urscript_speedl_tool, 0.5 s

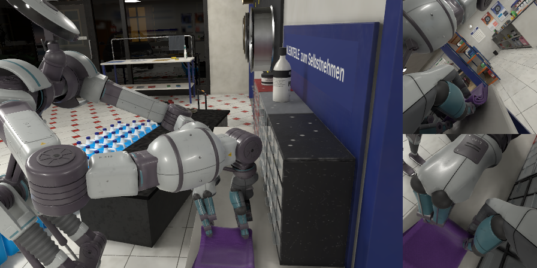R 98 547 784, 8 85 -53, 9 52 85, 0, tips 23 41 154, 28 66 156, 9 56 78. L -1 544 794, 15 84 -52, 8 51 85, 0, tips 20 -47 153, 24 -72 155, 9 -55 79. Camera 1422, -1 31 95, 100 5 0

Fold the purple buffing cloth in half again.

speedl(in_tool([-0.009, 0.137, -0.070, 0.18, 0.01, -0.04]), a=5) # right
rq_move(255) # right
set_thumb([0.000, 0.000, 0.000]) # right
set_index([0.000, 0.000, 0.000]) # right
set_middle([0.000, 0.000, 0.000]) # right
speedl(in_tool([-0.014, 0.139, -0.070, 0.19, 0.00, -0.03]), a=5) # left
rq_move(255) # left
set_thumb([0.000, 0.000, 0.000]) # left
set_index([0.000, 0.000, 0.000]) # left
set_middle([0.000, 0.000, 0.000]) # left
